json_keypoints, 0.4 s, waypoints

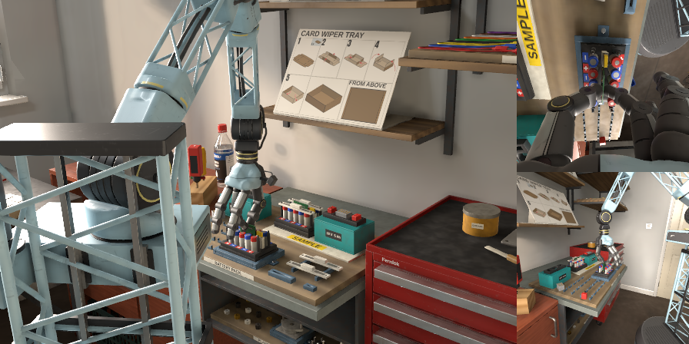R 620 -107 978, -7 3 -100, -82 56 7, 0, tips 0 -11 176, 30 94 177, 0 10 178, -30 94 176. Base. Camera -934 -416 1633, 94 16 -31, 16 -99 -4
{"arm": {"points": [627.6, -110.6, 1098.0, 628.0, -112.3, 977.6, 611.5, -101.0, 979.1], "thumb": [0.0, -11.3, 175.6], "index": [30.3, 94.1, 176.5], "middle": [0.0, 9.6, 177.9], "ring": [-30.3, 94.2, 176.0]}, "base": [0.0, 0.0, 0.000]}

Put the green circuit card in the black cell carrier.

{"arm": {"points": [627.7, -111.0, 1097.9, 629.7, -113.8, 977.4, 610.2, -100.4, 979.1], "thumb": [0.0, -16.0, 175.3], "index": [30.3, 97.1, 175.0], "middle": [0.0, 14.0, 177.5], "ring": [-30.3, 97.2, 174.4]}}
